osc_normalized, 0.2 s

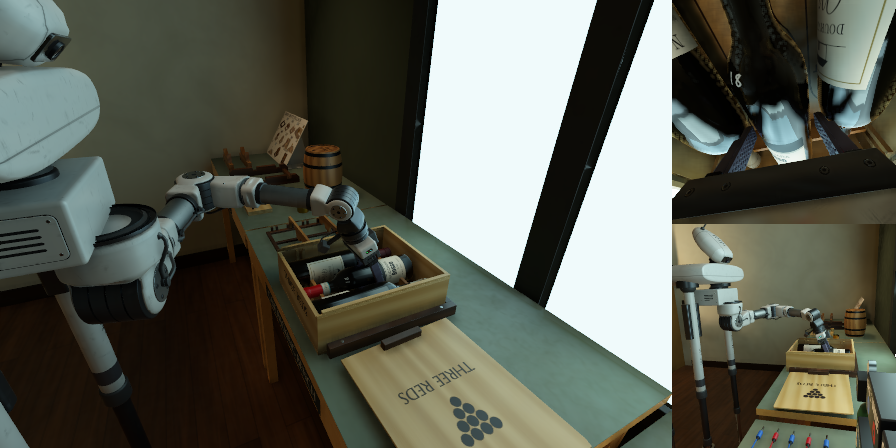R 748 150 74, 38 2 -92, -5 100 0, 80. Base. Camera 376 -508 576, 34 83 -44, 92 -38 1

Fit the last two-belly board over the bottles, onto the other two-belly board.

[0.001, 0.008, 0.190, -0.001, 0.006, 0.006, -0.46, 0.000, 0.000, 0.000]
